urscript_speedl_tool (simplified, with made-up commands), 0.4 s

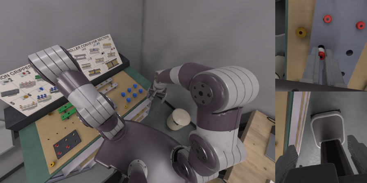R 124 566 318, 0 100 0, 92 0 -38, 94. L -277 659 255, 1 100 0, -67 1 74, 12. Base. Camera 1628, 0 83 55, 100 0 0

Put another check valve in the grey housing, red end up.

right: speedl(in_tool([0.000, 0.000, 0.000, 0.00, 0.00, 0.00]), a=5)
right: rq_move(0)
left: speedl(in_tool([-0.001, 0.000, 0.029, 0.00, 0.00, 0.00]), a=5)
left: rq_move(255)
set_base([0.000, 0.000, 0.000])
